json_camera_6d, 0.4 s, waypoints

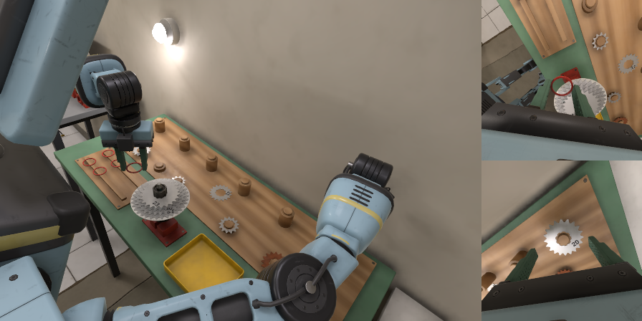R 246 188 705, -11 77 62, 45 60 -66, 99. L -277 12 711, -9 78 62, 99 -1 17, 41. Base. Camera 652, 10 -78 -62
{"right": {"position": [0.246, 0.188, 0.705], "rotation": [0.887, -0.206, 0.413, 0.448, 0.599, -0.664], "gripper": 0.099}, "left": {"position": [-0.277, 0.012, 0.711], "rotation": [-0.138, -0.625, 0.768, 0.986, -0.012, 0.167], "gripper": 0.041}, "base": [0.000, 0.000, 0.000]}

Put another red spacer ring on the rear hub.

{"right": {"position": [0.247, 0.189, 0.704], "rotation": [0.885, -0.213, 0.415, 0.453, 0.606, -0.654], "gripper": 0.099}, "left": {"position": [-0.210, 0.035, 0.672], "rotation": [-0.040, -0.624, 0.780, 0.995, 0.047, 0.089], "gripper": 0.028}, "base": [0.000, 0.000, 0.000]}
